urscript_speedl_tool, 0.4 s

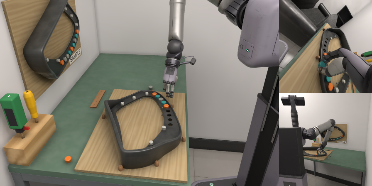R 129 524 922, 0 100 0, -34 0 -94, 15, tips 13 25 104, 20 52 106, 5 53 105, -8 36 48. Base. Camera 583, -1 49 87, 100 1 0

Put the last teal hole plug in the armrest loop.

speedl(in_tool([0.014, 0.153, 0.025, 0.01, 0.00, 0.02]), a=5)
rq_move(254)
set_thumb([0.000, 0.000, 0.000])
set_index([0.000, 0.000, 0.000])
set_middle([0.000, 0.000, 0.000])
set_ring([-0.003, -0.001, -0.002])
set_base([0.000, 0.000, 0.000])
